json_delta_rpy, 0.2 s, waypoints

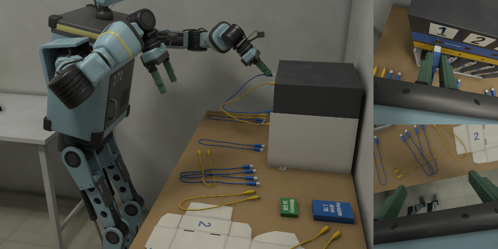R 371 -299 1216, 39 0 -92, 0 -100 0, 110. L 658 178 1134, 71 0 -70, 0 -100 0, 13. Base. Camera 750 -1577 1632, -22 89 -39, 97 24 -2

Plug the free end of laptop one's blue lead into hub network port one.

{"right": {"position": {"x": 0.3, "y": -0.4, "z": -0.5}}, "left": {"position": {"x": 0.1, "y": -0.2, "z": 0.1}, "rotation": {"roll": -0.1, "pitch": 0.5, "yaw": 0.0}, "grip": 0.00}, "base": {"forward": 0.1, "left": -0.1, "turn_left": 0.0}}
